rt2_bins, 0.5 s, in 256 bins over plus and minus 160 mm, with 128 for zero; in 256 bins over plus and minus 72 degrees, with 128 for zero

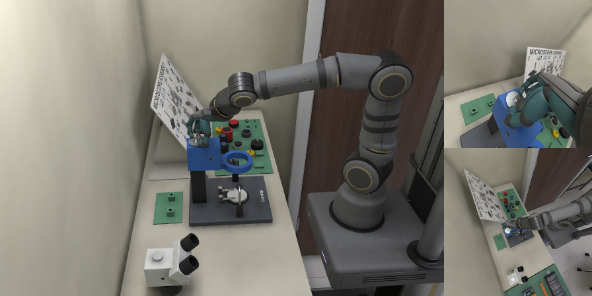R 498 -81 1035, 28 17 -94, 50 -87 -1, 19, tips 14 17 91, 14 59 91, 5 38 53. Base. Camera 468 766 1597, -4 -82 -57, -100 6 -2

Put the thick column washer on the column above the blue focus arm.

0 126 127 136 129 128 128 181 128 119 130 127 138 131 128 128 128 128 128 128
